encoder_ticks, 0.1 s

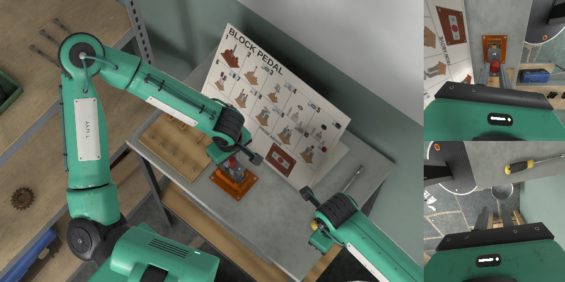R joints 122 41 -110 127 -69 78 -11, 425 -145 203, -1 1 -100, 100 0 -1, 29. L joints -49 141 46 126 109 -61 -30, 454 187 146, 1 0 -100, -98 19 -1, 22. Torso joints 605. Base. Camera -24 -319 1857, 26 31 -91, 65 -75 -7
3434,2519,797,3496,1261,2930,1926,29,1496,3656,2577,3484,3283,1352,1705,22,605,0,0,2048

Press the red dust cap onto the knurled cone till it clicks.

3434,2518,797,3494,1261,2930,1925,29,1485,3659,2570,3483,3272,1362,1709,0,604,0,0,2048
